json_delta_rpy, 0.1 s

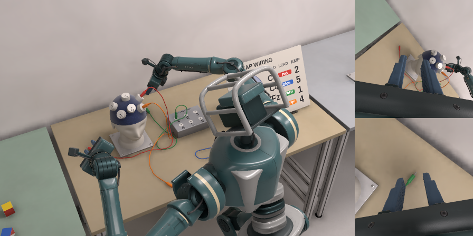R 712 -168 897, 48 15 -86, 49 -87 12, 33. L 375 375 1133, 86 -31 -42, -1 -82 58, 27. Base. Camera -547 860 2116, 55 -52 -66, -71 -70 -3

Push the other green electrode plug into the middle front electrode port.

{"right": {"position": {"x": -0.1, "y": 1.5, "z": -10.6}, "rotation": {"roll": 1.0, "pitch": -0.2, "yaw": -4.0}}}
